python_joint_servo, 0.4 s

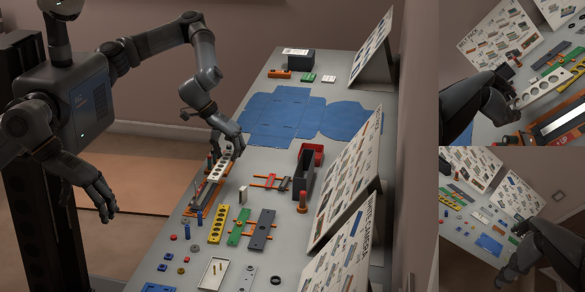R joints -21 66 58 131 84 -96 16, 381 -471 1110, 0 0 -100, 100 0 0, 96, tips 17 -13 122, 29 106 123, 6 107 125, -18 107 121. L joints 91 68 -85 117 -117 68 -101, 517 85 955, 1 0 -100, -100 -2 -1, 26, tips 16 -24 123, 25 -66 124, 6 -67 124, -13 -42 57. Torso joints 613. Base. Camera 983 -1344 1789, -29 83 -47, 95 31 -3
right.servo_j([-0.369, 1.149, 1.013, 2.288, 1.460, -1.674, 0.282])
right.gripper.move(0.096)
right.move_thumb(0.017, -0.013, 0.122)
right.move_index(0.029, 0.106, 0.123)
right.move_middle(0.006, 0.107, 0.125)
right.move_ring(-0.018, 0.107, 0.121)
left.servo_j([1.597, 1.178, -1.484, 2.042, -2.041, 1.184, -1.767])
left.gripper.move(0.026)
left.move_thumb(0.016, -0.024, 0.123)
left.move_index(0.025, -0.066, 0.124)
left.move_middle(0.006, -0.067, 0.124)
left.move_ring(-0.013, -0.042, 0.057)
torso.move(0.613)
base.move(0.000, 0.000, 0.000)

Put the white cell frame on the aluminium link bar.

right.servo_j([-0.369, 1.148, 1.014, 2.289, 1.461, -1.674, 0.282])
left.servo_j([1.688, 0.972, -1.418, 2.038, -1.993, 1.367, -1.608])
left.gripper.move(0.011)
left.move_thumb(0.020, -0.051, 0.115)
left.move_index(0.024, -0.054, 0.121)
left.move_middle(0.006, -0.054, 0.120)
left.move_ring(-0.013, -0.041, 0.057)
